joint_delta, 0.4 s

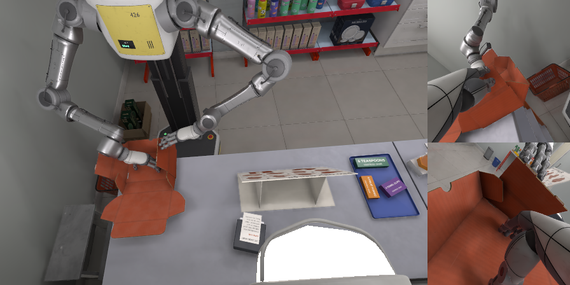R joints 37 33 -75 99 60 -40 -34, 477 -10 816, 9 4 -100, -11 99 3, 104, tips 9 -10 132, 25 113 135, 7 113 135, -11 114 131. L joints 34 70 -94 121 4 -6 35, 376 181 905, 6 -19 -98, -26 95 -19, 40, tips 30 -105 101, 28 -155 104, 5 -166 109, -19 -157 105. Torso joints 900. Base. Camera 943 475 1886, -51 -13 -85, -13 99 -7

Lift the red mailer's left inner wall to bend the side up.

R499494496484506504492488t501505501i500500500m498498501r500500500 L725549344573611446514501t500500501i501501500m500500500r500500500 T501 B500500500
